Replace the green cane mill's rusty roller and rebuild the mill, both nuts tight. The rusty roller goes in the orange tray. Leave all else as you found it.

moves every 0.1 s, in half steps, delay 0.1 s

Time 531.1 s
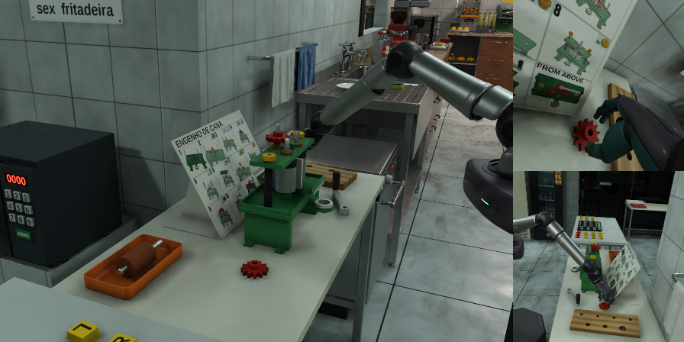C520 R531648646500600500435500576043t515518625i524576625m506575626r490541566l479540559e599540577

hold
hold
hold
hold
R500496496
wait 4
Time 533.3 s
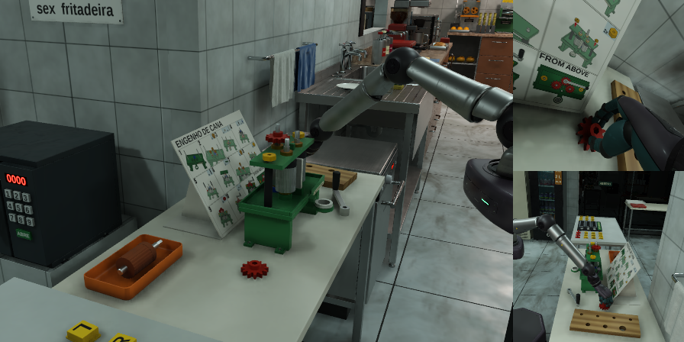C520 R531653646500600500435500576020t515529624i524564625m506564626r490541564l479540558e598544578

R502456497m499489496r500500497l501501498
R500426496l501501498e519450496
R502404489500498500500r500500497l501501498e525434490
R502384478500496500500e528418482
R502372463m500490496r500501497l500500498
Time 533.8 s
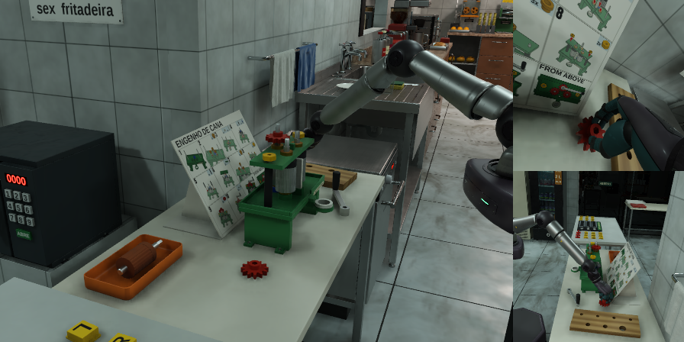C520 R531643645500600500434500575019t515529624i523563626m506563626r490541560l479541554e601534576

R500366448500494500500
R500364438500494500500r500501497l500500498
R499366431498492499500
R499368428498492499500
R498370425500492500500i499491497r500501499l500501499
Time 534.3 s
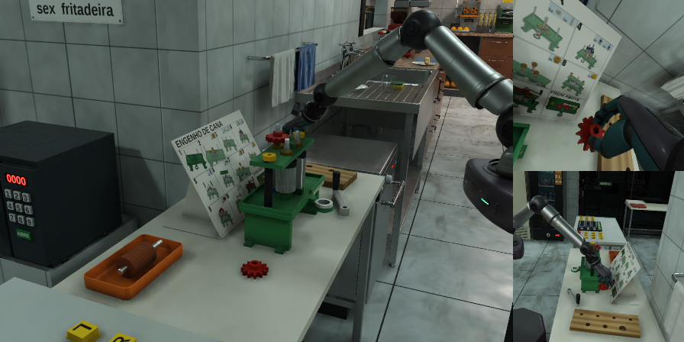C520 R531618635500600500431500573019t515529625i523563626m506563626r490541557l479541552e607515566

R498370425500492500500
R497374420500492500500
R495376416
R496384407500492500500
R497394398500492500500
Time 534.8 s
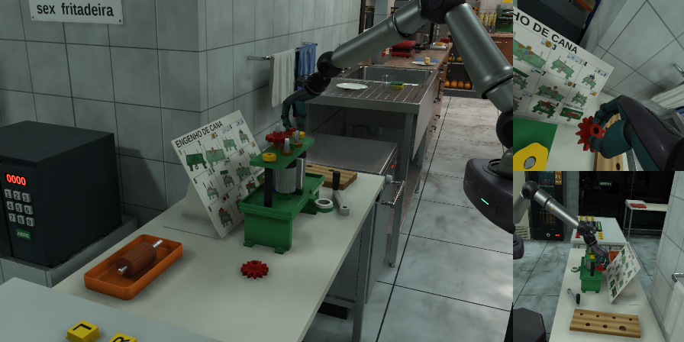C520 R530597622500600500428500570019t515529625i524563625m506563626r490542556l478542551e612502556

R498408385500492500500
R499424376500492500500
R498446366498494499500
R501466362498494499500
R501488372498494499500
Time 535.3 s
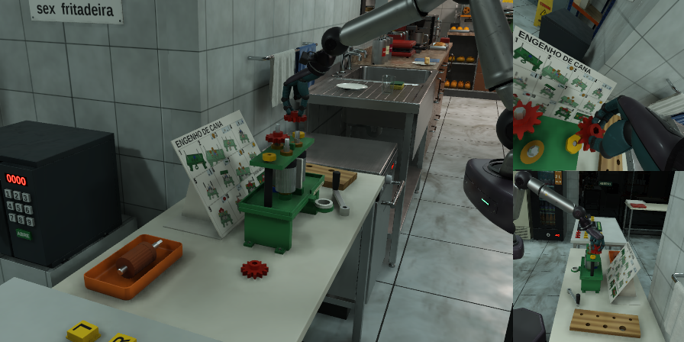C520 R529579598500600500425500566019t515529625i524563625m506563626r490542556l478542551e620489537

R503504388
R504512417500496500500
R504514443t501520494r499501499
R504510467
hold
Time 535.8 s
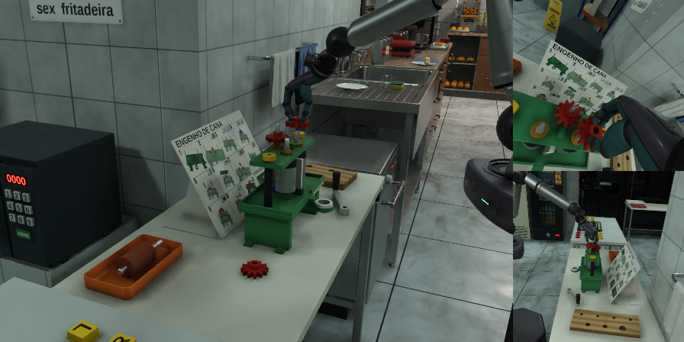C520 R529580580500600500423500564019t515529625i524563625m506563626r490543556l478542551e622487529

hold
R501498498
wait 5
R502498501
hold
hold
R502500501499498502500
R501504503
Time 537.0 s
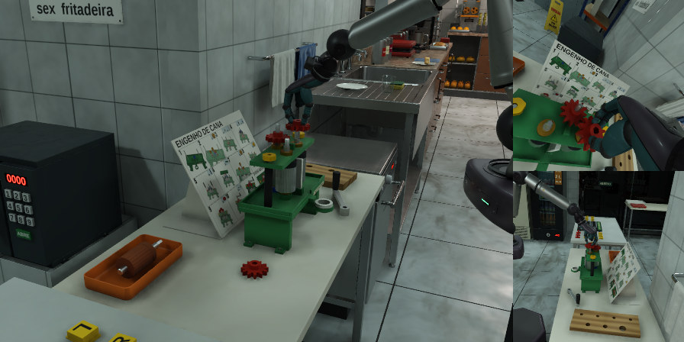C520 R529581579500600500423500564019t515529625i524563625m506563626r489543556l478542551e622487529

R501512503
R503518502
R503524499
R503526499
R503526499
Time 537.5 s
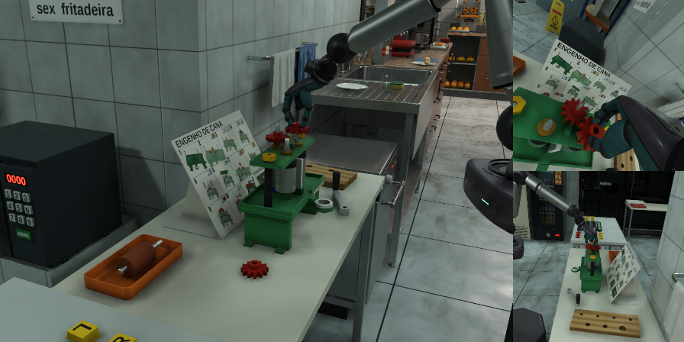C520 R529584579500600500422500563019t515529625i524563625m506563626r489543556l478542551e620487530

R502524501
hold
R503508499
R503502499
hold
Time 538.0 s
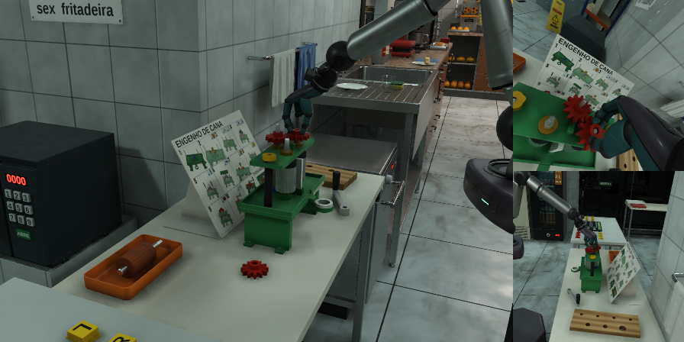C520 R529588579500600500422500563019t515529625i524563625m506563626r489543556l478542551e619488530

hold
Rt500515496i499493498m500493498
R503498499t500505499i500498499m500498499
R503490499t500499500i500501500m500501500
R503480499t500497500i500503500m500503500e511496505
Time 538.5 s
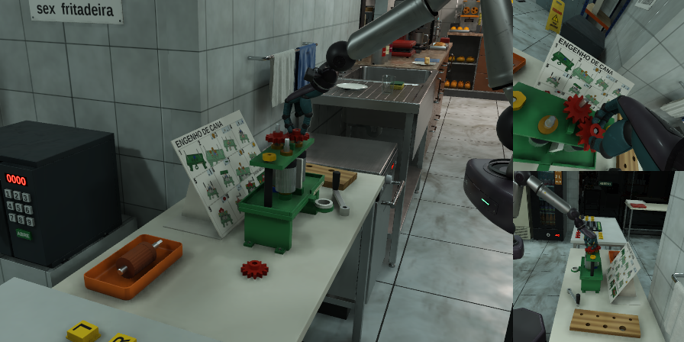C520 R529588579500600500422500563021t514528625i524564625m506564626r489543556l478542551e618488530

R502462501t500495500i500505500m500505500e519494503
R501446498t501489499i500512500m500512499r500498504l500498504
R501440487t501492500i500510500m500510500r500499504l500499503
R499440468i500506500m500506500r500498507l501498506
R499454435l501500503
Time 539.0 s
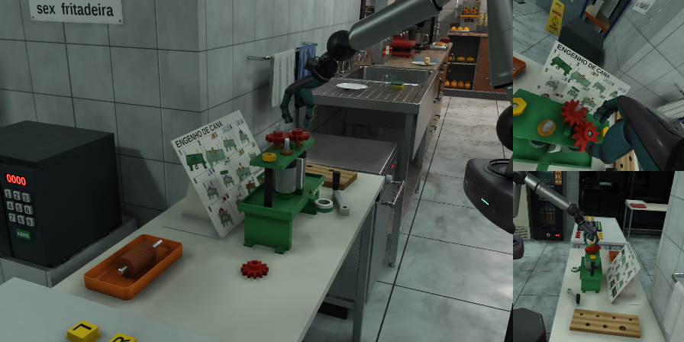C520 R529579577500600500422500563043t515517625i524576625m506576626r490541560l478540555e623486529

R493468403r500500504l500500503
R490488375t500501500r500500502l500500502
R486504360r500500502
R480520354
R475534353r500500502l501500501
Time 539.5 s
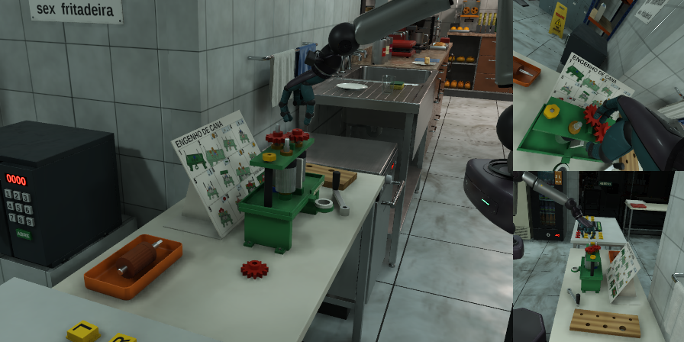C520 R526577555499600500422500563043t515518625i524576625m506576626r490541565l478540558e625484520

R469550359
R463564365
R459578376l500499501e429526466
R455590385500500500500
R452602400
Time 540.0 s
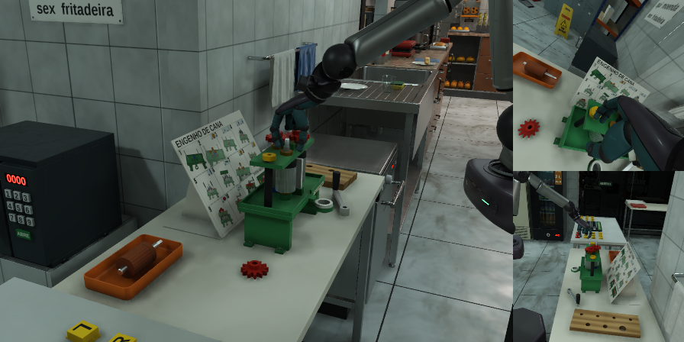C520 R519589530500600500422500563043t515518625i524576625m506576626r490541566l478539560e615487512

R451614414
R454626430
R456634443
R460640455
R460642462
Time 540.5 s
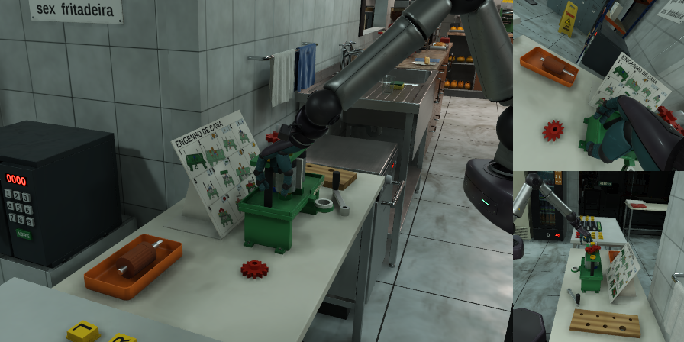C520 R510610517500600500422500563043t515518625i524576625m506576626r490541566l478539560e600496505

R463644469
R463642472e414606445
R466632476
R469618478
R476590482
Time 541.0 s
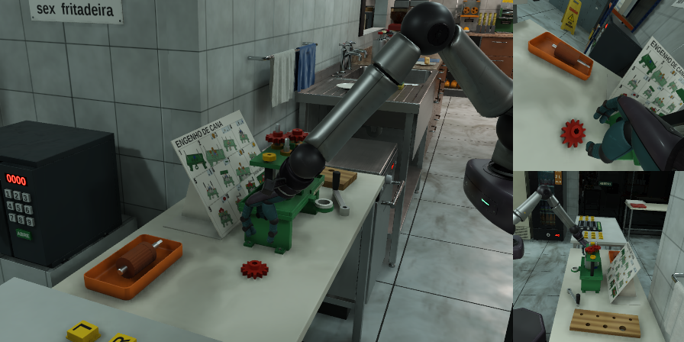C520 R502637511500600500422500563043t515518625i524576625m506576626r490541566l478539560e582515493

R484564487
R491536492
hold
hold
hold
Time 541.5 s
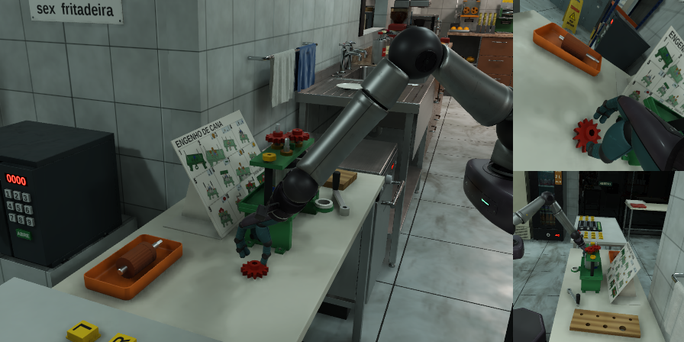C520 R499648508500600500422500563043t515518625i524576625m506576626r490541566l478539560e576526489

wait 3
R502498504
hold
hold
R502506504t500506500i500495500m500494500
R503516502
R504526500500502500500i500495500m500494500
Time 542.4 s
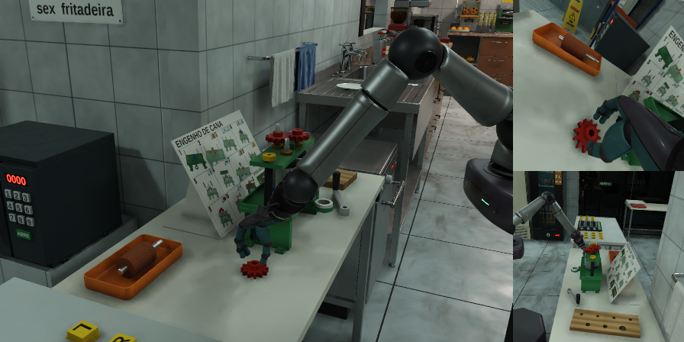C520 R499649509500600500422500563035t515522625i524572625m506572626r490541566l478539560e576526488

R504530500t500505500i500495500m500494500
R504522500t500505500i500495500m500494500
Rt500505500i500495500m500494500
Rt500502500i500495500m500494500
Rt499500500i500495500m500494500
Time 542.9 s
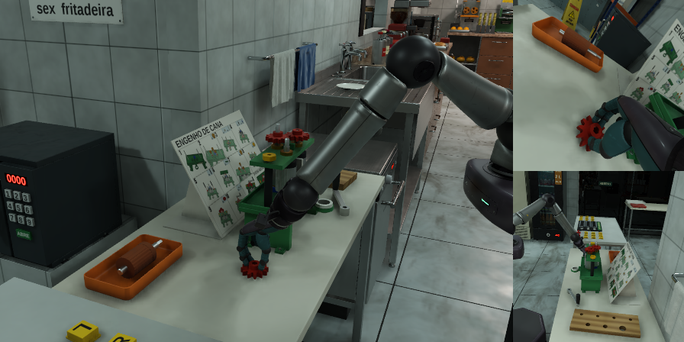C520 R500653509500600500423500564023t516527625i524566625m506564626r490541566l478539560e575529486

Ri500494500m500499499
Rt500503499i500499500m500498499
R504498500t501512497i499498499m500496498r500500499l501501499
R502494501t502519495i499495498m500492497r500500497l501500497
R502476501t502522494i498491497m499490496l501500497
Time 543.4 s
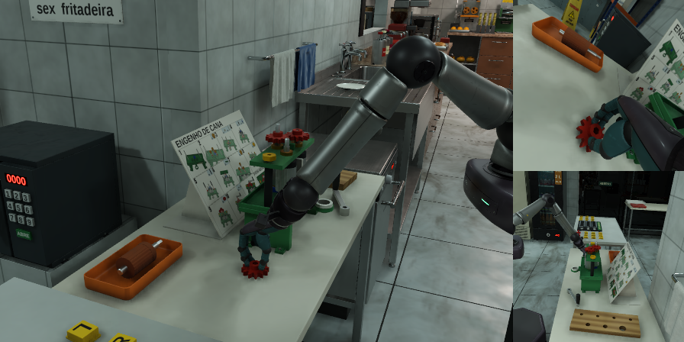C520 R500653509500600500423500564019t516528624i524562626m506562626r490541565l479539559e575529486

R501454503500498500500t501520494r500500497l501500497
R504426505500494500500m499489496r500500497l501501497
R506402509500488500500
R514380516500480500500r500500497l500500498e547406564
R518364524500472500500m500489495l500500498
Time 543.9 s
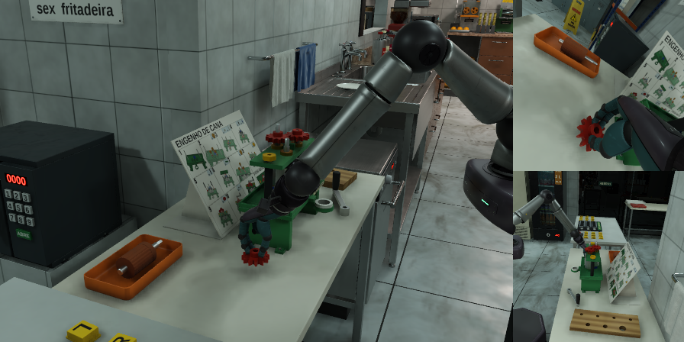C520 R500640509500600500420500560018t516529624i524562625m505562626r490540561l479540555e579519491

R526356533500468500500r500501497l500500498
R530354538500464500500
R533354541500462500500i499491497r500501497l500501498
R535356542500458500500
R537356545500456500500
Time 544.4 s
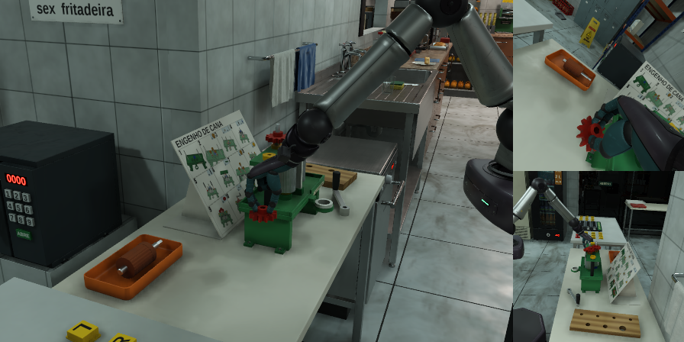C520 R505616515500600500409500542018t516529624i524562625m506562626r490541557l478540552e591502506

R537358553500456500500r500501499l500501499
R540364564500454500500
R541372576500454500500e607468619
R542388594498456499500e599482612
R541404610497458501500
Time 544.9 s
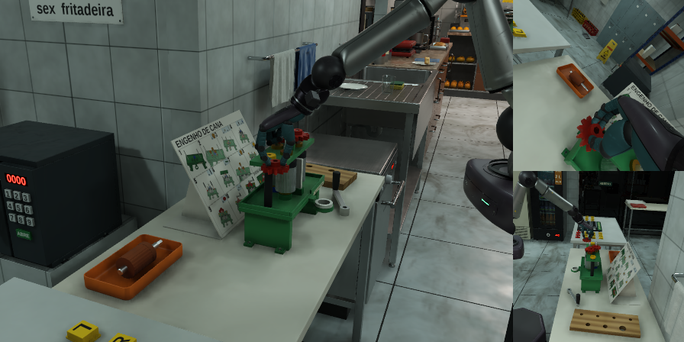C520 R513588528500600501401500512018t516529624i524562625m506562626r490542556l478542551e616490533

R540426623497460501500
R536448633499462502500
R531472629499466502500
R524494618499472502500
R516508589500480500500
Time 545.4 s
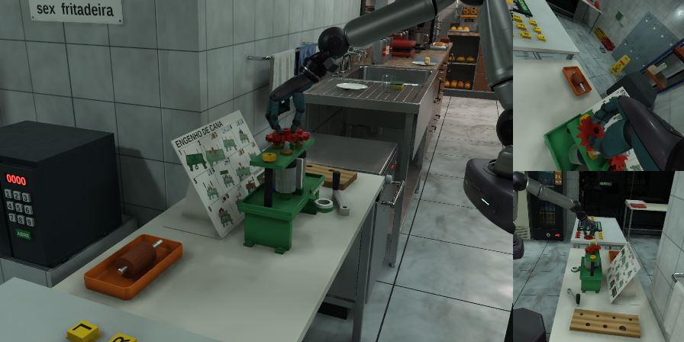C520 R519579551500600500401500488018t516529624i524562625m506562626r490542556l478542551e628494554

R510512561500486500500
R506510535
hold
hold
hold
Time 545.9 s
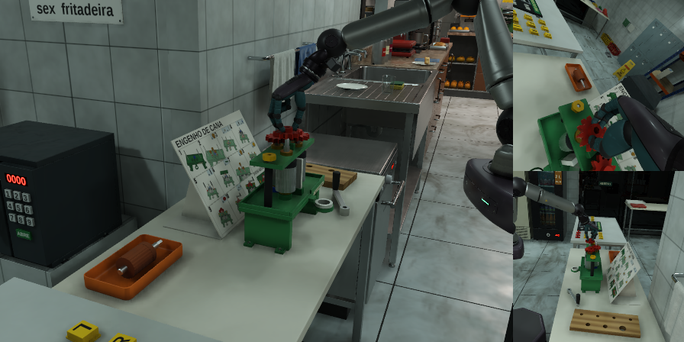C520 R521581560500600500402500482018t516529624i524562625m506562626r490542556l478542551e630498561

hold
Rt500518494r500501499
hold
R502496497
hold
hold
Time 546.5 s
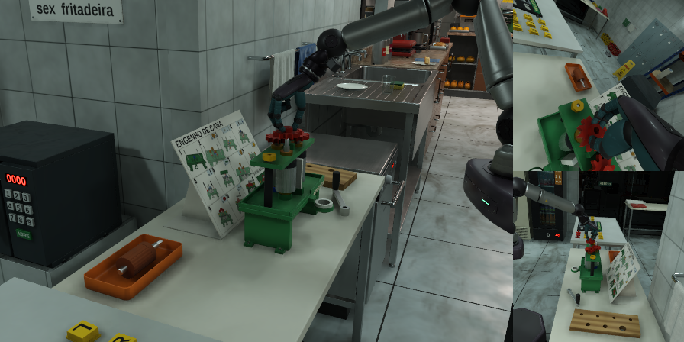C520 R521581560500600500402500482018t515529624i524562625m506562626r490543555l478542551e630498561

R502500494499500502500
R503502492500502504500
R503510492
R503516495
R502522497
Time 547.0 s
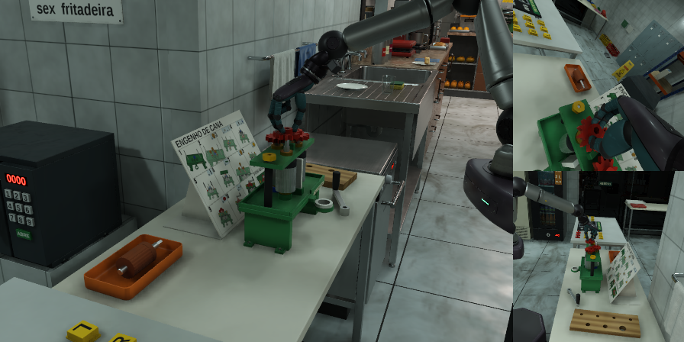C520 R521582559498600500402498482018t515529624i524562625m506562626r490543555l478542551e630498561

R501526498
R501528498
R501524498
R503518499
hold
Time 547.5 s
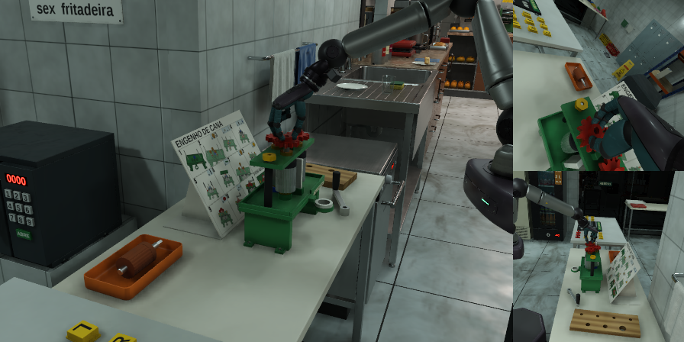C520 R520587559498600500402498483018t515529624i524561625m506562626r490543555l478542551e629500562

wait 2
Rt500514496i499494498m500492497
R503496499t500505499i499498499m500497499
R503488499t500499500i500501500m500501500
R503478499t500497500i500503500m500503500
R501460498t500495500i500505500m500505500
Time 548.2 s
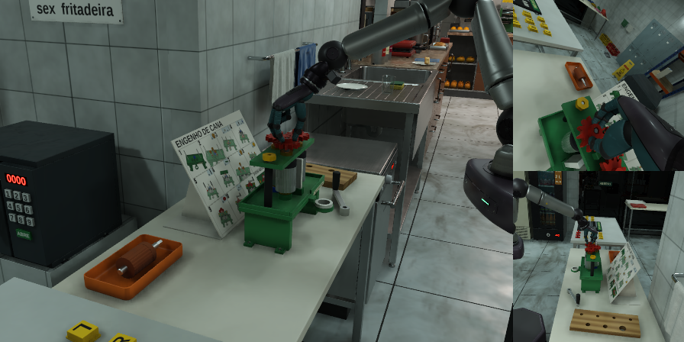C520 R520587559498600500402498482022t515526625i524563625m506564626r490543555l478542551e629500562

R504448500t500493500i500509500m500509499r500498504l500499504
R514450504t500496500i500507500m500506499r500499503l500499503
R530460512500502500500t500499500r500498507l501498506
R558476525500504500500r500499504l500500503
R582492539l500500503e574488503
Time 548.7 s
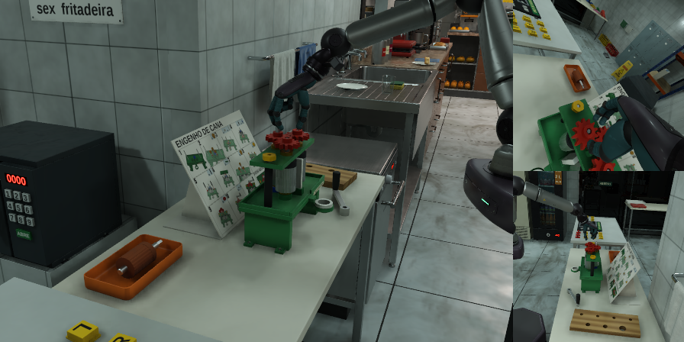C520 R523579560498600500401498483035t515521624i524571625m506571625r490541561l478540555e632497560

R605506551500506500500r500500502l500500502e590492508
R616520560e598498511
R621532566498506499500r500500502e597504512
R619546570498506499500r500500502l501500501e590512515
R611560571498506499500e579522525
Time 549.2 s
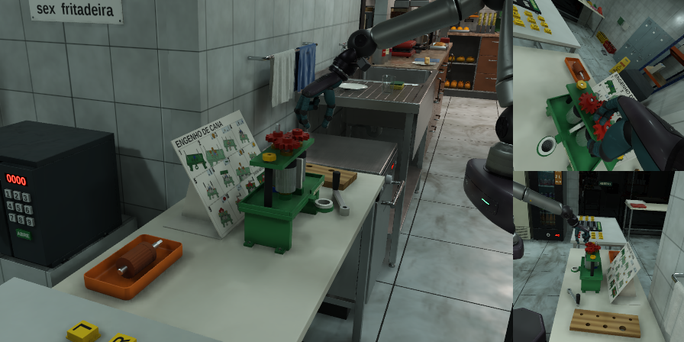C520 R542582570498600500401498486034t515522624i524571625m506571625r490540564l478540558e648496561

R600574574501506498500e568532534
R583588577501508498500r500500501l500499501e550542544
R569600578501508498500e535550553
R553610577501508498500
R542618575499508497500
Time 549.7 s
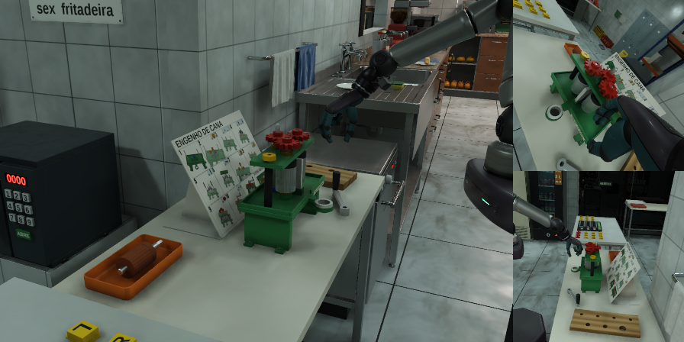C520 R561600586499600500400499492034t515522624i524571625m506571625r490540566l479539560e662504570

R533622574501508498500
R529624573500508500500
R526624571500506500500
R524626570501506498500
R521626571501506498500
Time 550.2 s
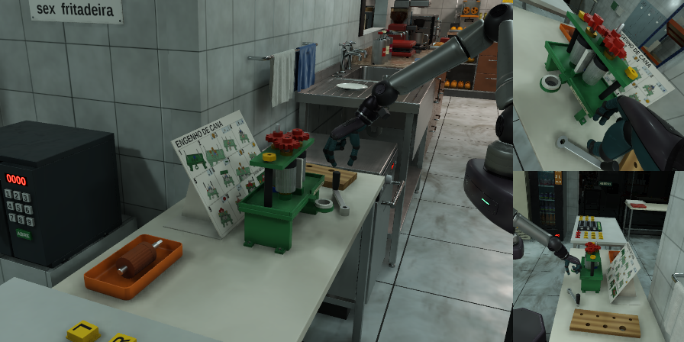C520 R566623600499600499400499496034t515522624i524571625m506571625r490540566l479539560e662519583

R518626569501506498500
R514616559
R511602550502504501500
R508578536
R504554524
